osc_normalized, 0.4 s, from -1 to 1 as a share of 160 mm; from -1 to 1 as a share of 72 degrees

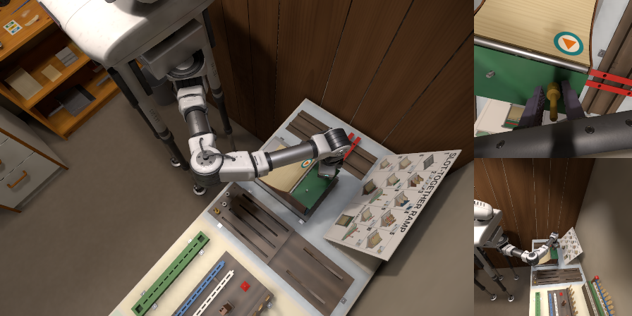R 739 143 125, 0 0 -100, -57 82 0, 27. Base. Camera 871 -258 1106, -35 20 -91, 67 74 -9

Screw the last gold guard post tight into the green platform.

[-0.009, -0.020, 0.349, 0.001, 0.001, 0.014, 0.51, 0.000, 0.000, 0.000]
